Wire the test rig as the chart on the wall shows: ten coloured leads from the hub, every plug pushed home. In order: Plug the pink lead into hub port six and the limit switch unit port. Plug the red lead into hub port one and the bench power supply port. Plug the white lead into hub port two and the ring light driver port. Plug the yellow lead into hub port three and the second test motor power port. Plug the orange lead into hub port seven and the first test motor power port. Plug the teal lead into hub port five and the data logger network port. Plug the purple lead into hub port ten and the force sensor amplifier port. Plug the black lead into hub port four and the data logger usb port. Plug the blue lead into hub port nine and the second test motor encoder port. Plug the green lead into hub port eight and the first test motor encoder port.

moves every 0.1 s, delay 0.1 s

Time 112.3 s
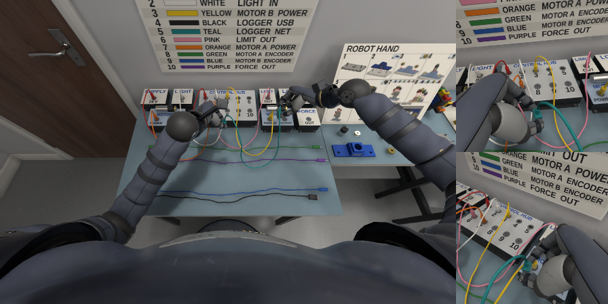C563 R542626356446583486476501597005t515532624i516560626m507544565r490542558l478541552e617586272 L494626345554583514525500403005t516467625i515440626m507455565r490458558l479458553e425623261 E500563

R499500501500500501500 Ll500501500
hold
R500500499
hold
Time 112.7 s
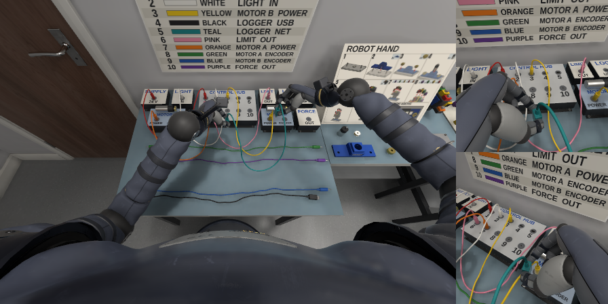C563 R541625357444582486476500597005t515532624i516560626m507544565r490542558l478541553e617586272 L495625345555582514525500403005t516467625i515440626m507455565r490458558l478459553e425623261 E500563

L500501500
hold
hold
hold
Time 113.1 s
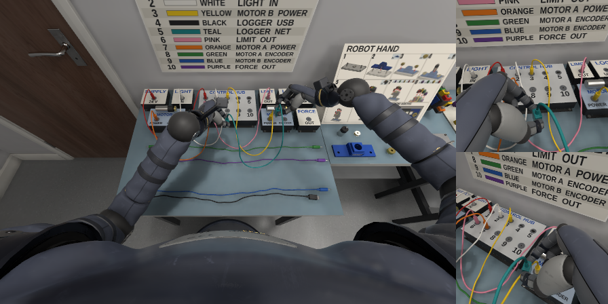C563 R541626357444582486476500597005t515532624i516560626m507544565r490542558l478541553e617586272 L495626345555582514525500403005t516467625i515440626m507455565r490458558l478459553e425623261 E500563

hold
B504500492
B512500476
R501500501 L501501501 B520499457
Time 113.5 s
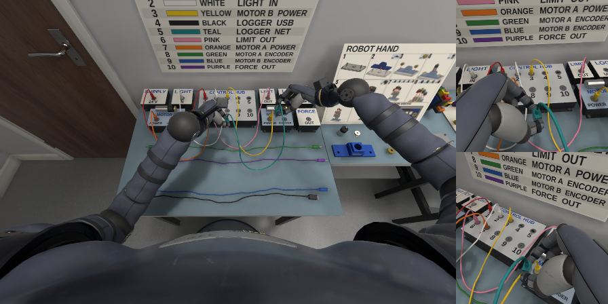C563 R542625357444582486476500597005t515532624i516560626m507544565r490542558l478541553e618586272 L495625345556582514525500403005t516467625i515440626m507455565r490458558l478459553e426623263 E500563

B526499444
R503502502 L503501502 B529498440
B528499444
B522499455
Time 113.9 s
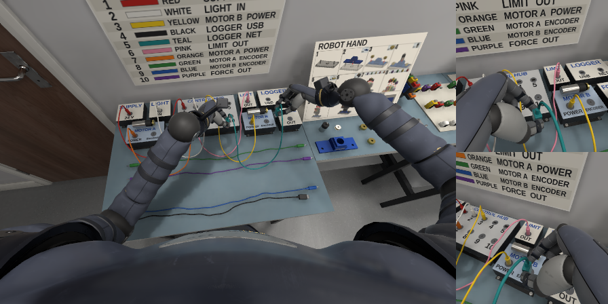C563 R542626357444582486476500597005t515532624i516560626m507544565r490542558l478541553e618586270 L495626345555582514525500403005t516467625i515440626m507455565r490458558l478459553e426623263 E500563

B514500472
R498498498 L498499498t500492498m500500501
hold
L498499498
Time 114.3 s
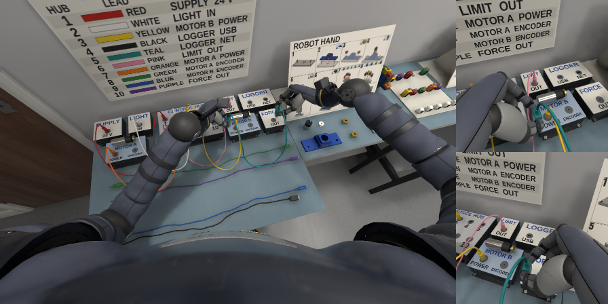C563 R542626357444582486476500597005t515532624i516560626m507544565r490542558l478541553e617586271 L495626345555582514525500403005t515467625i515440626m507455565r490458558l478459553e425623260 E500563

hold
R500500501
hold
hold
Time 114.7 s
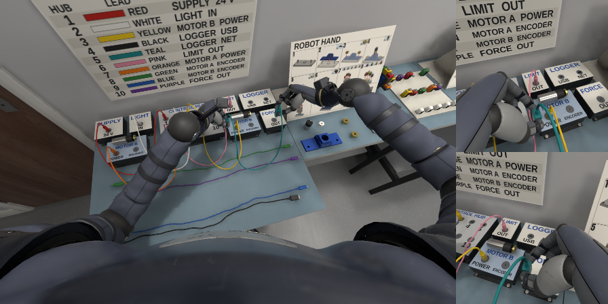C563 R542625357444582486476500597005t515532624i516560626m507544565r490542558l478541553e617586272 L495626345555582514525500403005t515467625i515440626m507455566r490458558l478459553e425623260 E500563

hold
hold
hold
hold
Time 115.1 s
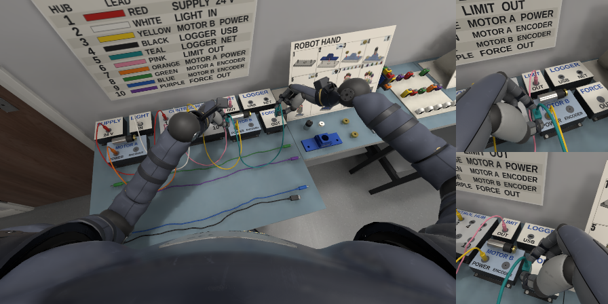C563 R542625357444582486476500597005t515532624i516560626m507544565r490542558l478541553e617586272 L495626345555582514525500403005t515467625i515440626m507455566r490458558l478459553e425623261 E500563

hold
hold
hold
hold
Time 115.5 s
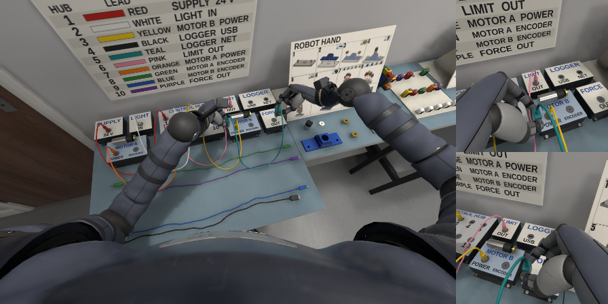C563 R542625357444582486476500597005t515532624i516560626m507544565r490542558l478541553e617586272 L495626345555582514525500403005t515467625i515440626m507455566r490458558l478459553e425623261 E500563

R498501497500502503500 L497500506500492500500e502499503
R496501495500503506500t502507498i501495499 L494500511500484500500e504499508
R495502493500503508500 L493500513500482500500e506498511
R494503493499503508500 L494500513500482500500e507497512
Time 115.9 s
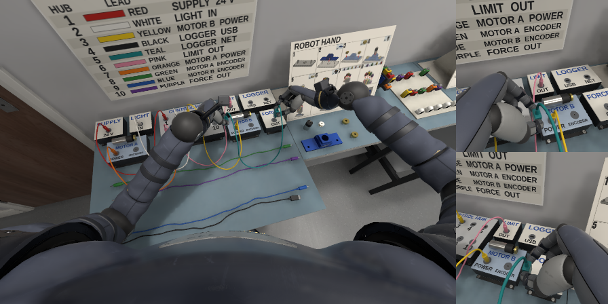C563 R540625356439579488478499598005t515532624i516561626m507544565r490542558l478541553e617588269 L493626348553582522539500408005t515467625i515440626m507455566r490458558l478459553e426622263 E500563

R494502493499504508500 L494499514500481500500e508496514
R494502494500504508500 L493500514500481500500e508496516
R494502494500504507500 L493500514500481500500e508495518
R494502493499503507500 L494499514500481500500e510494518
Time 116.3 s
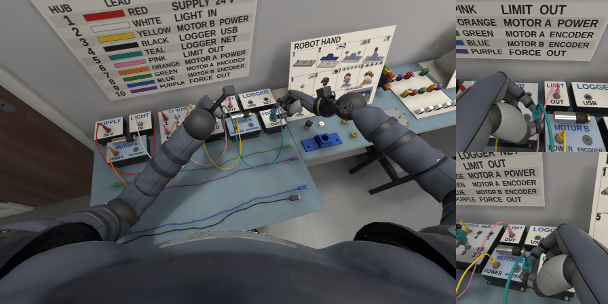C563 R537626353430571491484497599005t516533624i516561626m507544565r490542558l478541553e618590265 L490626355545582536562500422005t515467625i515440626m507455566r490458558l478459553e429621270 E500563

R494502493499503508500 L494499515500481500500e516495515
R494503493500504508500 L494500514500482500500
R494502493500504508500t500505499i500493498 L494500514500482501500
R494501493500504508500 L494500514500481501500
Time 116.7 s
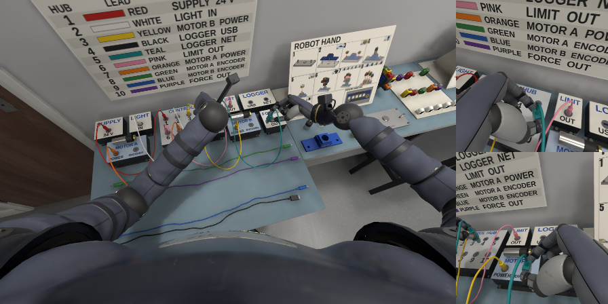C563 R535627350422562494490496599005t516533624i516561626m507544565r490542558l478541553e618592261 L487626361534582547582500442005t515467625i515440626m507455566r490458558l478459553e438619275 E500563

R494502494499503507500 L494500515500481500500
R494503494499503507500 L494501515500481500500e521492514
R494503493500504508500 L494501514500481500500e516489518
R494502493500504508500 L494503514500482500500e512486521
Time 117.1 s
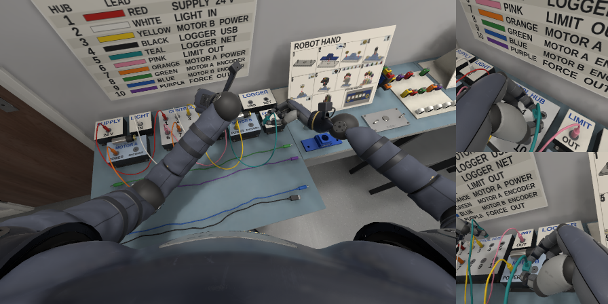C563 R532628347415553498495497600005t515532624i515560626m507544565r490542558l478541553e617594257 L484626368519582554595500467005t515467625i515440626m507455566r490458558l478459553e447616281 E500563

R493502493500503508500 L495504514500482500500e511484522
R493502493499503507500 L495506514500481500500i502509497e512483522
R494503493499504507500 L496509512499481500500e514483520
R494502494500504508500 L496511511499482500500e515482519
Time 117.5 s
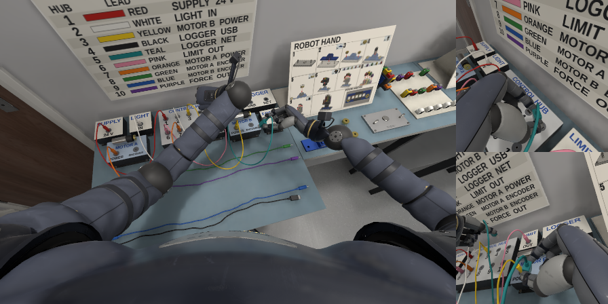C563 R529628345410544502501497600005t515532624i515560626m507544565r490542558l478541553e615598253 L481628374503582558600500495005t515468625i516440626m507455566r490458558l478459553e452608290 E500563

R493502493500503508500 L497512509500482500500e516481517
R493502493499503508500 L498514506500483500500t501491497i501510497e517481515
R493503492499504508500 L499518504500487500500t501489497i501511497m500500499e512485511
R493504492500505509500 L499520502500493500500t501488497i501512496m500500498r500499499l500499499e506491508
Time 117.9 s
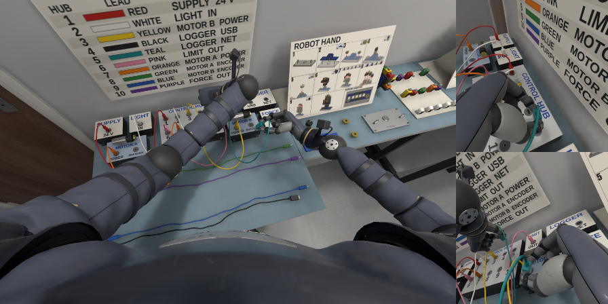C563 R526629342406532507507498600005t515532624i515560626m507544565r490542558l478541553e611604247 L479634378488582556598500520005t515468625i516440626m507455566r490458558l478459553e459601297 E500563

R492503492500505509500 L499519501500497499500t502487496i502514495r500499498e501495505
R493502493499504508500 L500516500t502488497i502512496m500500498e499497504
R496501496 L500509500t502489497i502510497e498498502
L500503500t501492498i501508498m499500500
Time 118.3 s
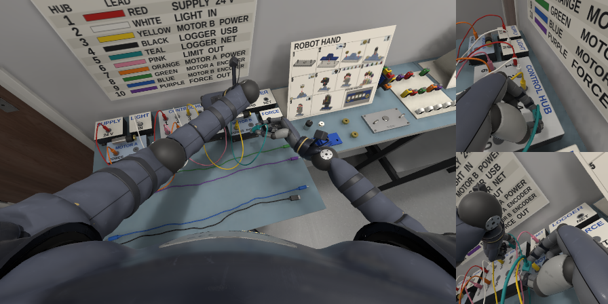C563 R523630339403521513513500599005t515532624i515560626m507544565r490542558l478541553e604610240 L479642378486582556597500525005t515468625i516441626m507455563r490457556l478458552e459599298 E500563

R500500500 Lm500500501r500501501
Lm500500502l501501501
L499501499
L499503499500497500500
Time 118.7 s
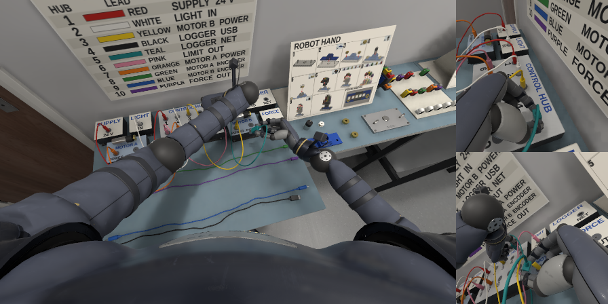C563 R523630339403521513513500599005t515532624i515560626m507544565r490542558l478541553e604610239 L479642378486582556597499525005t515468625i516440626m507455565r490458557l478459552e458600298 E500563

L500505499500495500500e507493504
L501504500500496500500e504493505
L500504500e500496504
L500503500e499498503
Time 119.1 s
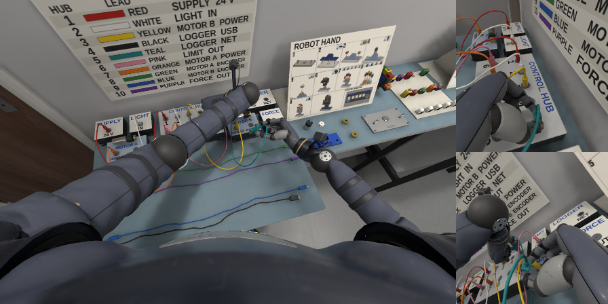C563 R523630339403521513513500599005t515532624i515560626m507544565r490542558l478541553e604610239 L479644378483582555595500530005t515468625i516440626m507455565r490458557l479459552e460597300 E500563

L499503500e499498502
L500503500e499498502
L500504500e499498502
Le499499501
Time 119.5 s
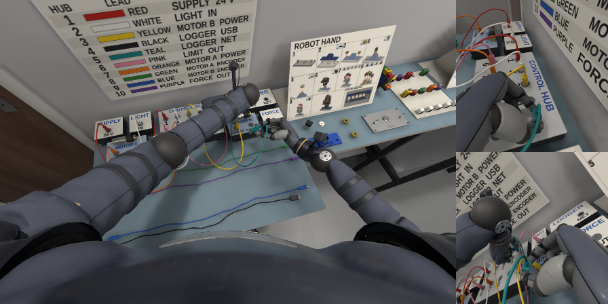C563 R523630339403521513513500599005t515532624i515560626m507544565r490542558l478541553e604610240 L479645378483582555595499530005t515468625i516440626m507455565r490458557l479459552e460596301 E500563

Lt501490498i502510497
Lt501488497i502512496m500500499l500499500
Lt501487496i502513495r500499499l500499499
Lt501486496i502515495m500500498
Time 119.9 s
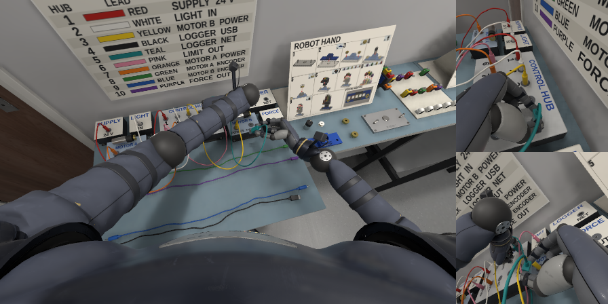C563 R523630339403521513513500599005t515532624i515560626m507544565r490542558l478541553e604610240 L479645378483582555595499530005t515468625i516441626m507455565r490458557l478459552e459596301 E500563

Lt501484495i502516495
Lt502478493i503521492
L500503499t504468486i506531484
L500505499t504464484i507534482e499498501
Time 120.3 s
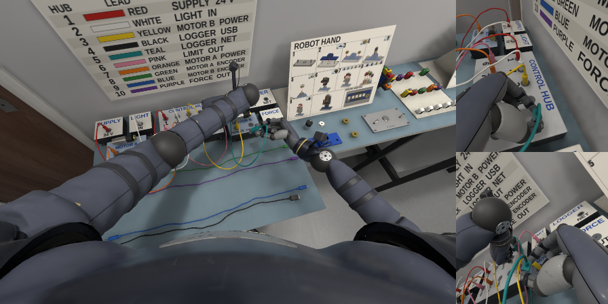C563 R523630339403521513513500599005t515532624i515560626m507544565r490542558l478541553e604610240 L479645378483582555595499530004t515467625i515441626m507455563r490457557l478458552e459596301 E500563

L500507499i507534482e499497502
L499509500t504465483r500500499e501498502
L499512500t504464483i507534482l500500499e503499501
L499514500e503499500
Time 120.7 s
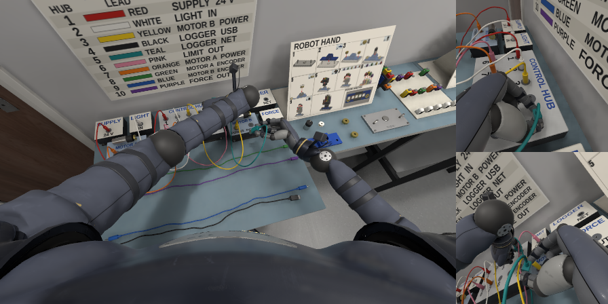C563 R523630339403521513513500599005t515532624i515560626m507544565r490542558l478541553e604610240 L479647378483581556595499530003t515466625i516441626m507455563r490457556l478458551e460595302 E500563

hold
L499510500
L499510500
hold
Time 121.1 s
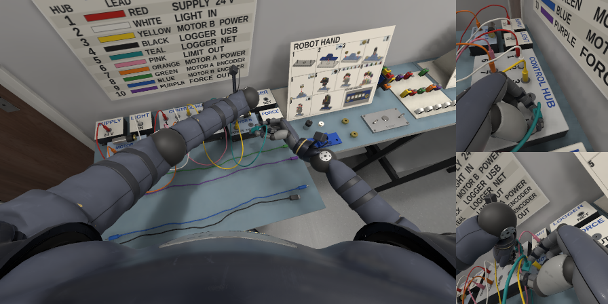C563 R523630339403521513513500599005t515532624i515560626m507544565r490542558l478541553e604610240 L479648379483581556595500530003t516466625i516441626m507455563r490457556l478458551e460595303 E500563

L499508500
L499504500
L499501500e496498503
L499499500e495496504
L499497500499500500500e496497504
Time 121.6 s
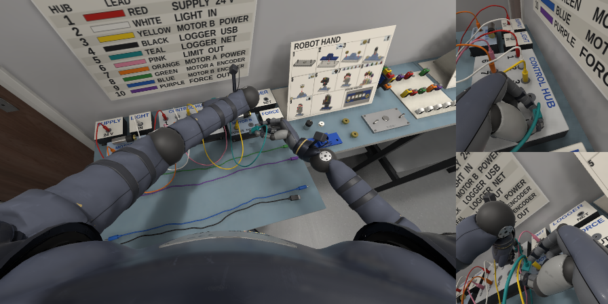C563 R523630339403521513513500599005t515532624i515560626m507544565r490542558l478541553e604610239 L479648378483582555595500530003t515467625i516442626m507455563r490457556l478458551e458594303 E500563

Lt504465484e498498502
Lt503472488i505528487m500500499
Lt504469487i506530486
Lt504466485i506533483
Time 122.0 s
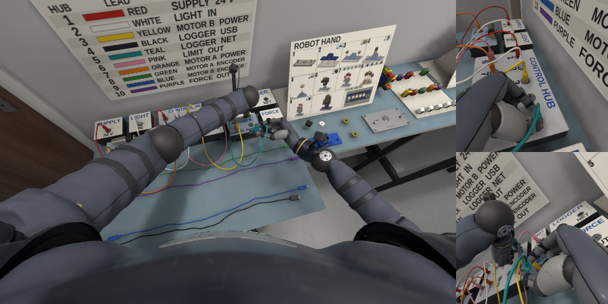C563 R523630339403521513513500599005t515532624i515560626m507544565r490542558l478541553e604610239 L479647378483582555595500530003t515467625i516441626m507455562r490457556l478458551e458594303 E500563

Lt504467485i506533483m500500501
Lt503478491i504521490m500501504r500501502l501501501
Rt500507498i501494498 Lt501496497i500503497r500502507l501502505
Lt500506499i498493499m500500507r500502506l501502508
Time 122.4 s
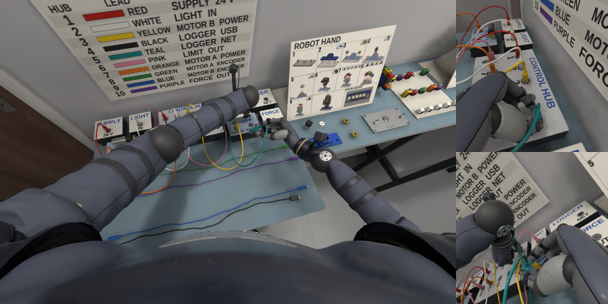C563 R523630339403521513513500599005t515532624i515560626m507544565r490542558l478541553e604610239 L479648378483582554595500530004t515468624i519441626m507456565r490459558l478460552e458594303 E500563

Lt500506500i497491500m500500506
Lt501506500i498492500m500500503r500500502
Lt501503500i499497500m500500502r500500502l500500502
Lt500501500m500500502r500500502
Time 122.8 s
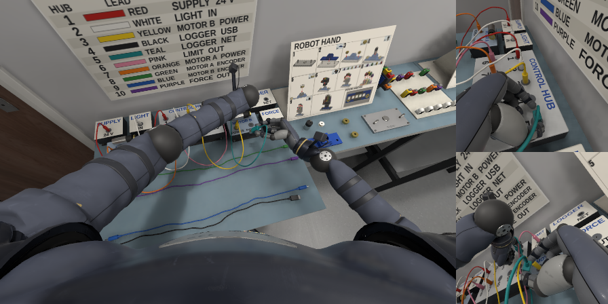C563 R523630339403521513513500599005t514533624i516561626m507544565r490542558l478541553e604610240 L479647378483582555595500530015t515474624i515432625m507456571r490459563l479461559e458594303 E500563

Lt500499500r500500502
Re490507494 Lm499500502r500500502
Re482513489 Li500501500m499500502
Re479514488
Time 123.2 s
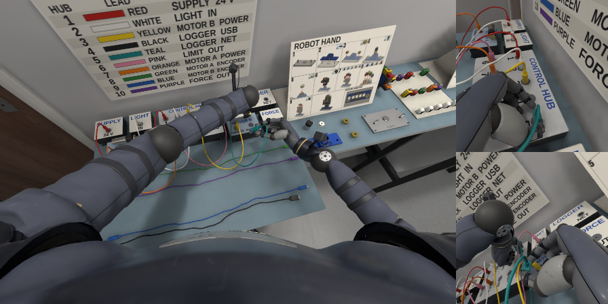C563 R523630339403521513513500599004t514533624i516561626m507544565r490542558l478541553e600613237 L479647378483582555595500530013t515473624i515433625m506456573r490460566l479461560e458594303 E500563

R500500501500501500500e483511492 L500498499m500500501
R502499507498505497500e499500501 L501491496
R505499511496509495500 L502483493e488497505
R505496514495510495500t501507498i501493498 L503478491e484493509
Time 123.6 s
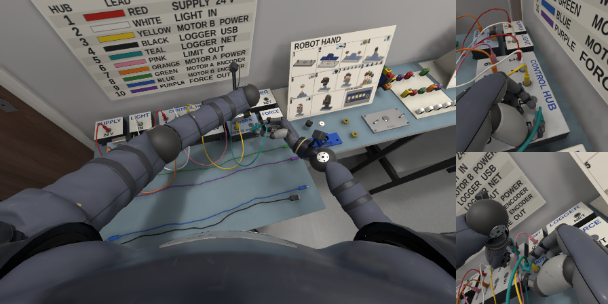C563 R524630342405525519520503598004t514533624i516561626m507544565r490542558l478541553e598614236 L479643376483582555595500530013t515473624i515433625m506457574r490460566l479461560e455593304 E500563

R505495517495512494500t501506498e469518496 L503475490500501500500e483489512
R506496518494514493500e455522494 L502474490500505500500e477478517
R507498517494513493500e455519497 L499476491499511501500e470471520
R506499515494512494500t502508498i501492498r500501500e459516502 L494481489497516502500e465475516
